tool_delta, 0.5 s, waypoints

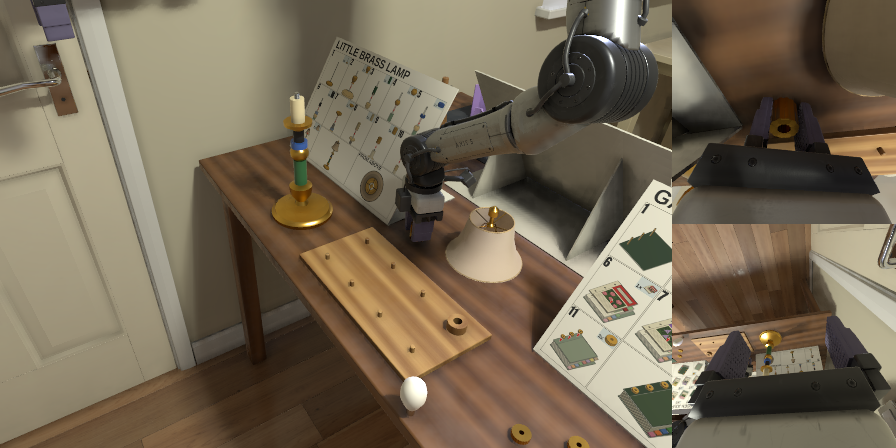R -447 208 817, 0 100 0, -53 0 85, 94. L 164 591 786, 0 100 0, 20 0 -98, 29. Base. Camera 615, 0 59 81, 100 0 0

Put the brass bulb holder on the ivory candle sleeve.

R500500500 L466478409500500498490
